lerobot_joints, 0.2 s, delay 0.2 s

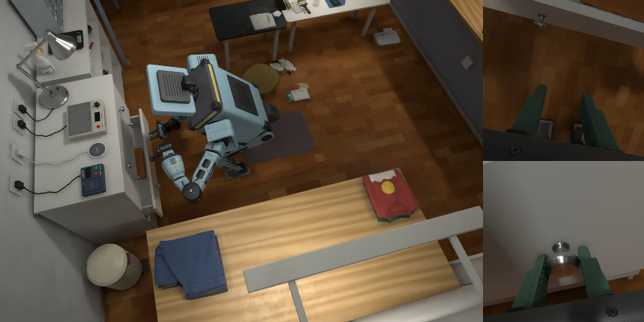R joints 54 28 -56 97 -42 -51 84, 578 -159 374, 91 1 -42, 0 -100 -1, 34. L joints 125 58 -83 135 77 -83 78, 463 200 621, 18 -14 -97, 1 -99 14, 39. Torso joints 115. Base. Camera 208 1154 2414, -10 -43 -90, -97 23 -1
{"right_j1.pos": 54.4, "right_j2.pos": 28.4, "right_j3.pos": -55.7, "right_j4.pos": 97.1, "right_j5.pos": -41.7, "right_j6.pos": -51.5, "right_j7.pos": 84.2, "right_grip.pos": 31, "left_j1.pos": 124.7, "left_j2.pos": 58.4, "left_j3.pos": -83.1, "left_j4.pos": 135.4, "left_j5.pos": 77.5, "left_j6.pos": -82.7, "left_j7.pos": 77.9, "left_grip.pos": 36, "t1.pos": 115.3, "forward.pos": 0.0, "left.pos": 0.0, "turn_left.pos": 0.0}

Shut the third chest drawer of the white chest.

{"right_j1.pos": 57.3, "right_j2.pos": 26.7, "right_j3.pos": -54.8, "right_j4.pos": 92.9, "right_j5.pos": -39.9, "right_j6.pos": -49.1, "right_j7.pos": 83.3, "right_grip.pos": 0, "left_j1.pos": 124.7, "left_j2.pos": 58.4, "left_j3.pos": -83.1, "left_j4.pos": 135.3, "left_j5.pos": 77.5, "left_j6.pos": -82.7, "left_j7.pos": 77.9, "left_grip.pos": 36, "t1.pos": 115.2, "forward.pos": 0.0, "left.pos": 0.1, "turn_left.pos": 0.0}
